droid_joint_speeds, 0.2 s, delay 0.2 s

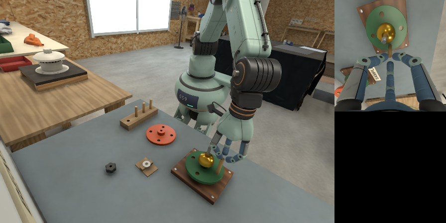R joints -40 41 79 -5 55 -93, 439 382 939, -1 0 -100, -72 70 1, 13, tips 0 -14 147, 12 7 147, -13 7 147. Torso joints 284. Base. Camera 846 460 1312, -67 -51 -55, -65 76 9

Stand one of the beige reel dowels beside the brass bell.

[0.00, 0.00, 0.00, 0.00, 0.00, 0.00, 1.00, 0.000, 0.015, 0.000, -0.013, -0.008, 0.001, 0.015, -0.003, 0.001, 0.000, 0.000, 0.000, 0.00]
